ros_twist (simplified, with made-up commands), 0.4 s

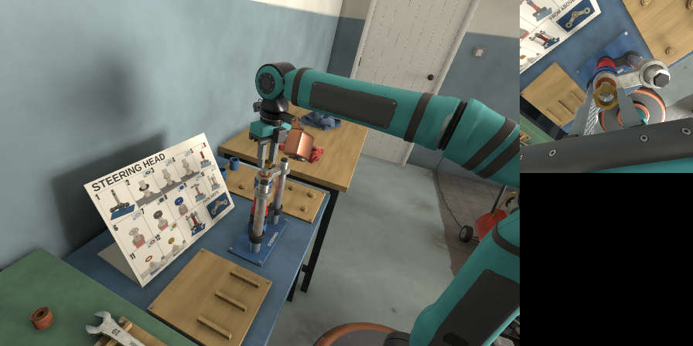R 592 105 278, 0 0 -100, 1 -100 0, 31. Camera 124 575 642, 61 -59 -52, -64 -76 11

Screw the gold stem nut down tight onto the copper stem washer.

twist: {linear: {x: 0.000, y: 0.000, z: -0.033}, angular: {x: 0.00, y: 0.00, z: 0.00}}
gripper: {position: 0.000}
